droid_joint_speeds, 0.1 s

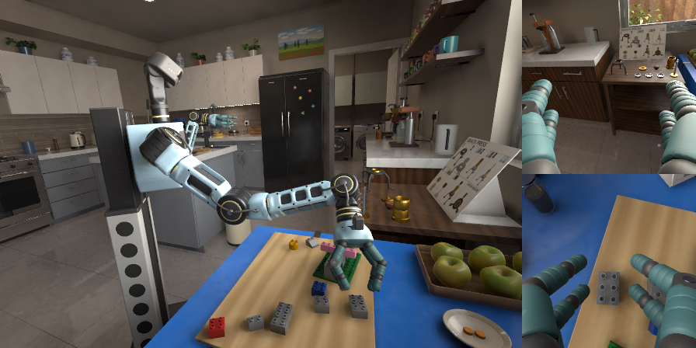R joints 42 18 23 60 -43 -97 164, 475 -608 79, -23 -60 -76, -93 36 0, 43, tips 19 -30 131, 19 30 131, -19 30 131, -19 -30 131. L joints -7 44 71 128 100 -83 68, 377 422 424, 91 -38 -19, -40 -90 -14, 112, tips 19 66 131, 19 -66 131, -19 -66 131, -19 66 131. Torso joints 634. Base. Camera 180 -997 439, 23 95 -23, 97 -25 -6

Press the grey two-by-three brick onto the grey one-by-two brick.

[0.02, 0.01, 0.01, -0.06, 0.00, 0.04, 0.02, 0.61, 0.000, 0.000, 0.000, 0.000, 0.000, 0.000, 0.000, 0.000, 0.000, 0.000, 0.000, 0.000, 0.00, 0.00, 0.00, 0.00, 0.00, 0.00, 0.00, 0.00, 0.000, 0.000, 0.000, 0.000, 0.000, 0.000, 0.000, 0.000, 0.000, 0.000, 0.000, 0.000, 0.000, 0.000, 0.000, 0.00]
